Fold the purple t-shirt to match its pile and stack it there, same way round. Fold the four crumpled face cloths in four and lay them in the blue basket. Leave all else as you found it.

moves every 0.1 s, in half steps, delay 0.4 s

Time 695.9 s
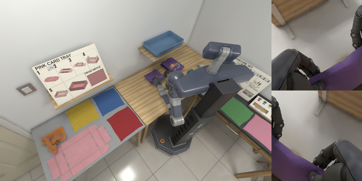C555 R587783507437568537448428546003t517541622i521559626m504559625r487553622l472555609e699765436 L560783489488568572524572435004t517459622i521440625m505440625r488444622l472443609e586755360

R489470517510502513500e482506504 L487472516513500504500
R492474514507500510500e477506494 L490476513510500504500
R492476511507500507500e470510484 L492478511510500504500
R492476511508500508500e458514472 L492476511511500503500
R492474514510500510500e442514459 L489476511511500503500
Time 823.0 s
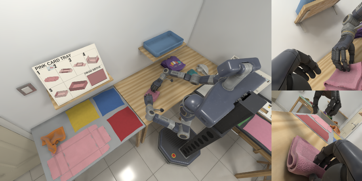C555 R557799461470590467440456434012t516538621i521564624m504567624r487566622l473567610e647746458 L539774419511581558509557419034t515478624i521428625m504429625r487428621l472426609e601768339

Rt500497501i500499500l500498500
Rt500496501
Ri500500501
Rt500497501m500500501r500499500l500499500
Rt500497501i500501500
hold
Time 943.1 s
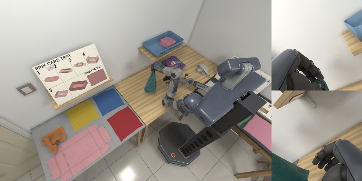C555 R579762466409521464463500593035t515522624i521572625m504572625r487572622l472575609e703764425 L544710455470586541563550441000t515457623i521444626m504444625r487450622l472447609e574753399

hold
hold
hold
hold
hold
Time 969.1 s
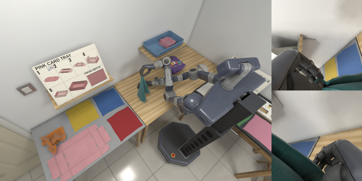C555 R515780455431537438433500574029t515524624i521569625m504569625r487570622l472572609e639733463 L520724450456577455583517448000t515456623i521444626m504444625r487450622l472447609e578745409

hold
hold
hold
hold
hold
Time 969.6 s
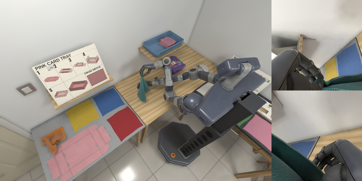C555 R515780455431537438433500574029t515524624i521569625m504569625r487570622l472572609e639733463 L520724450456577455583517448000t515456623i521444626m504444625r487450622l472447609e578745409

hold
hold
hold
hold
hold
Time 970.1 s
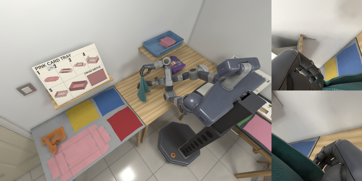C555 R515780455431537438433500574029t515524624i521569625m504569625r487570622l472572609e639733463 L520724450456577455583517448000t515456623i521444626m504444625r487450622l472447609e578745409

Rm500499500r500499500l500499500
R500498500t500504500i500496500m500495500r500495500l500495500
R499498501
Rt500504500i500496500m500495500r500495500l501495500
Rt500504500i500496500m500495500r500495500l501495500
R501498499t500504500i500496500m500495500r500495500l500495500
Ri500496500m500495500r500495500l500495500
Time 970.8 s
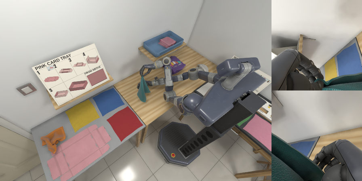C555 R514780455431537438433500574024t515527624i521566625m504565625r487566622l472568609e639733463 L520724450456577455583517448000t515456623i521444626m504444625r487450622l472447609e578745409

Rt500504500i500496500m500495500r500495500l500495500
Rt500504500i500496500m500495500r500495500l500495500
Rt500504500i500496500m500495500r500495500l500495500
Rt500504500i500496500m500495500r500495500l500495500
Rt500504500i500495500m500495500r500495500l500495500
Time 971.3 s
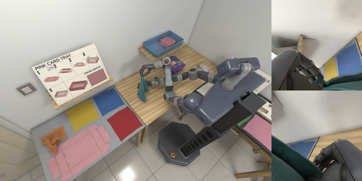C555 R514780456431537438433500574012t515532624i521560625m504558625r487559622l472561609e639733463 L520724450456577455583517448000t515456623i521444626m504444625r487450622l472447609e578745409

Rt500504500i500495500m500495500r500495500l500495500
Rt500504500i500495500m500494500r500495500l500494500
Rt500506500i500495500r500496500
Rt500507500i500494499
Rt500506498i500497499m500496498
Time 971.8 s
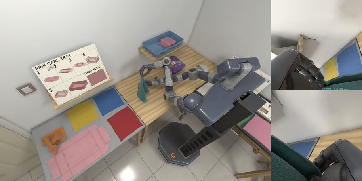C555 R514780456431537438433500574001t515537625i521554626m504551626r487551622l472553609e639733463 L520724450456577455583517448000t515456623i521444626m504444625r487450622l472447609e578745409

Rt500513496i499492498m501494497
Rt501520493i499489496m501493496
Rt502524491i499488495m501493495
hold
Rm501492496
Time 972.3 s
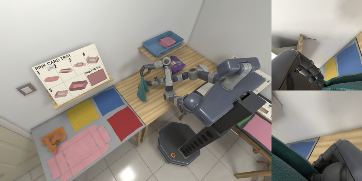C555 R514780456431537438433500574000t515536626i521551626m504549627r487547622l472549609e639733463 L520724450456577455583517448000t515456623i521444626m504444625r487450622l472447609e578745409

hold
Ri497488495
hold
hold
hold
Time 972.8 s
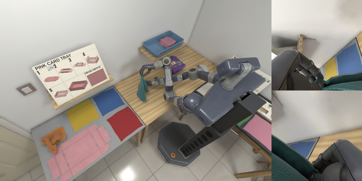C555 R514780456431537438433500574000t517538625i523552626m505549627r487547622l472549609e639733463 L520724450456577455583517448000t515456623i521444626m504444625r487450622l472447609e578745409

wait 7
Re503512492
hold
Re504518487
hold
Re504520487
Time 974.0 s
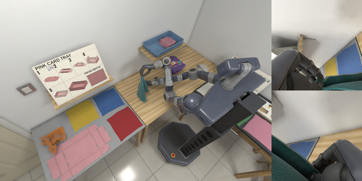C555 R514780456431537438433500574000t517538625i523552626m505549627r487547622l472549609e639734463 L520724450456577455583517448000t515456623i521444626m504444625r487450622l472447609e578745409

R501498499
Re503520486
Re503522483
Re503520483
Re501516482
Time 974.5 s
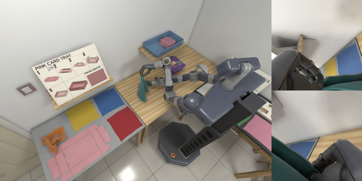C555 R514781455431537438433501574000t517538625i523552626m505549627r487547622l472549609e641738460 L520724450456577455583517448000t515456623i521444626m504444625r487450622l472447609e578745409

Re500516480
Re500518480
Re499518479
Re499518476
Re497518475
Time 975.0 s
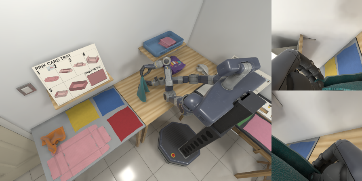C555 R514780455431537438433500574000t517538625i523552626m505549627r487547622l472549609e642743456 L520724450456577455583517448000t515456623i521444626m504444625r487450622l472447609e578745409

Re496518473
hold
hold
hold
hold
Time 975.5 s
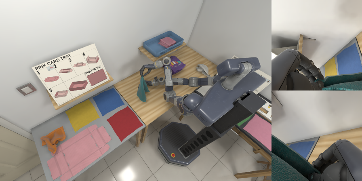C555 R514781456431537438433500575000t517538625i523552626m505549627r487547622l472549609e642749450 L520724450456577455583517448000t515456623i521444626m504444625r487450622l472447609e578745409

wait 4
R504482504504506504500e511492523 L504496496504502499500
R516482504506512503500e525480548 L506492492506506497500
R524492504503514500500e528476551 L507490490507506496500
R525494503503512500500 L506490492508506497500
R528486503507516501500 L507490490510506496500
R535476507508522503500e531478540 L508486486513510493500
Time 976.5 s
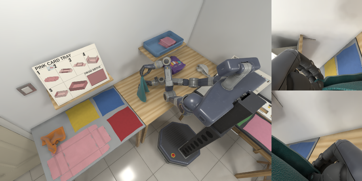C555 R514779456428537441436498576000t517538625i523552626m505549627r487547622l472549609e645747454 L520724449456579457583517447000t515456623i521444626m504444625r487450622l472447609e578745409

R541476510508526503500e534490525 L511484483514512492500
R541476507510526504500e534508508 L511486483516512493500
R540476506510526504500e533524493 L511488483516510493500
R538474510510528504500e533536479 L510488484514510492500
R538474510510528504500e528542469 L511488486514512492500
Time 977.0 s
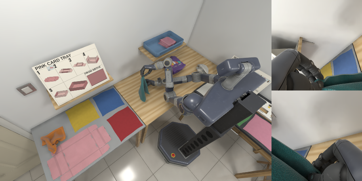C555 R522775459419539456450493586000t517538625i523552626m505549627r487547622l472549609e653742465 L521721447457584468579519442000t515456623i521444626m504444625r487450622l472447609e578746408

R537474508510526504500e525544463 L511490486516512493500
R537474508510526504500e521542456 L511492486516512493500
R535474507510528504500e516534459 L510494484517510492500
R535476507510528504500e508524469 L511496486517510492500
R534476506510526504500e504516479 L511496486514512492500
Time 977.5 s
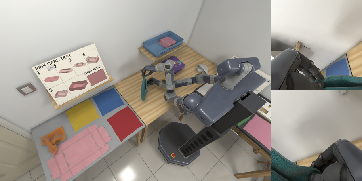C555 R533768463409539485476482596000t517538625i523551626m505549627r487547622l472549609e662751459 L525718443461591487574522436000t515456623i521444626m504444624r487450622l472447609e579746408

R535474507510514499500e514508492 L511496486514512492500
R535474510510500490500e530500507 L513498487516510493500
R535476513511490486500e538494518 L513500487516510493500
R534474511511486486500e538488524 L511500489516512493500
R534474511510486484500e537482528 L511502489516512493500
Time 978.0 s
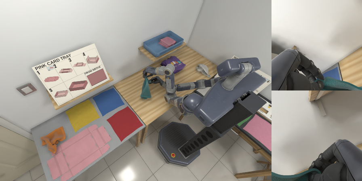C555 R542762466408537508498474596000t517538625i523551626m505549627r487547622l472549609e666757452 L527717441468595503569526432000t515456623i521444626m504445624r487450622l472447609e580747407

R533474510511488483500e534476534 L511504489516512493500
R533476510511488483500e533472538 L514506489514512492500
R533478510511486483500e533466541 L514508489514512492500
R533478507511486483500e533460541 L513508490517512492500
R533478507511486486500e531454542 L513508490517510492500
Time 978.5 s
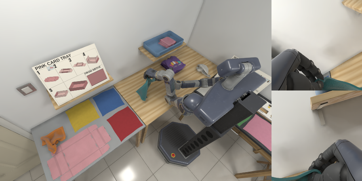C555 R552756469413549504485466593000t517539625i523551626m505549627r487547622l472549609e676754458 L530718439476595520564531430000t515456623i521444626m504445624r487450622l472447609e581750405

R531478508511488486500 L513510490516510493500
R531480508511488483500 L513514490514512492500
R531480506511486483500 L513514490514512492500
R531480506511486483500 L513516493516512493500
R530480507511488483500 L513516493516512493500
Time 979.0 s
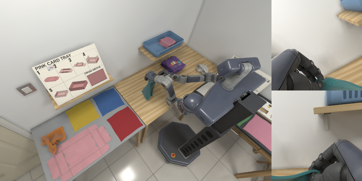C555 R561751472421561500468459586000t517539625i523551626m505549627r487547622l472549609e685743469 L534720437486592536559537428000t515456623i521444626m504445624r487450622l472447609e583754401

R528480506510488484500 L514518492517512492500
R530482504510486484500e525422528 L514518492517512492500
R530482504511486483500 L516520493516510493500
R528480503511488483500 L514520494514510492500
R528482503511488483500 L514522494514512492500
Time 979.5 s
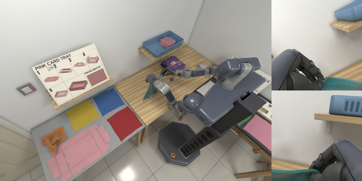C555 R570745474433574498450457575000t517539625i523552626m505549627r487547622l472549609e693726478 L538725436499586552553544428000t515456623i521444626m504445624r487450622l472447609e587760392

R528482503510486484500 L514522494516512493500
R528482503510486484500 L516524496517512492500
R527482501513488484500 L517524497517512492500
R525482500513488484500e508412497 L517524497516512493500
R517486500508490489500 L511516497511508494500
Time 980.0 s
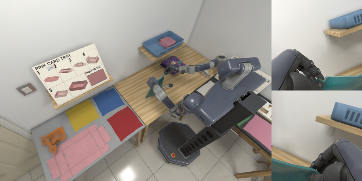C555 R578742476444583498436459565000t517539625i523552626m505549627r487547622l472549609e699704483 L542730435510578562549550429000t515456623i521444626m504445624r487450622l472447609e592767375

R507494499 L504506496
hold
hold
hold
hold
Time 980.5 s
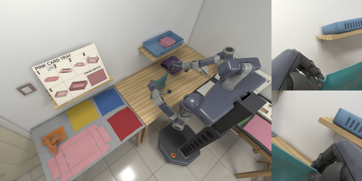C555 R584738476455589501425462554000t517539625i523552626m505549627r487547622l472549609e701687483 L546735435521569570546556431000t515456623i521444626m504445624r487450622l472447609e594770355

hold
R499498496 L501498496
hold
R499498499
hold
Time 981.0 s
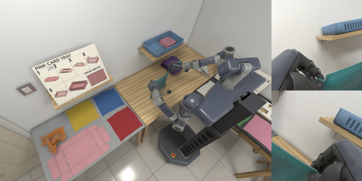C555 R584738476455589501425462554000t517539625i523552626m505549627r487547622l472549609e701687483 L546735435521569570546556431000t515456623i521444626m504445624r487450622l472447609e594770355

hold
Re500508500
Re510538501
Re507570499
Re510584496
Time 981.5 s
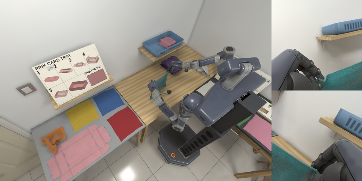C555 R584738476455589501425462554000t517539625i523552626m505549627r487547622l472549609e701687483 L546735435521569570546556431000t515456623i521444626m504445624r487450622l472447609e594770355

Re506586492
Re500590486
Re496592482
Re490592476
Re483588472
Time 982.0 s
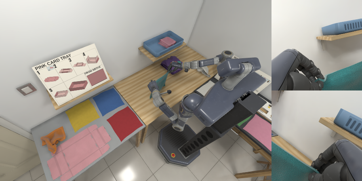C555 R584738476455589501425462554000t517539625i523552626m505549627r487547622l472549609e703704482 L546735435521569570546556431000t515456623i521444626m504445624r487450622l472447609e594770356

Re479584467
Re473582465
Re469578460
Re465574456
Re462568453
